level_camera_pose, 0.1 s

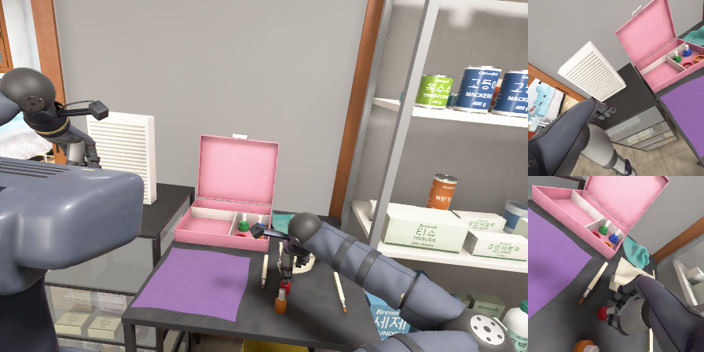R 105 489 636, 0 100 0, 7 0 100, 9, tips 15 33 125, 24 57 126, 6 57 126, -10 40 66, -21 39 60. L -379 258 611, 0 100 0, 7 0 -100, 96, tips 15 12 123, 21 -106 124, 4 -106 125, -13 -107 122, -28 -104 102. Base. Camera 545, 3 33 94, 100 -9 0
R526622409500600500507500600009t500500500i500500500m500500500r500500500l500500500 L405565403500600500507500400096t500500500i500500500m500500500r500500500l500500500 B500500500

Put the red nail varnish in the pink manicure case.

R526622409500600500507500600000t500508498i499498499m500496498
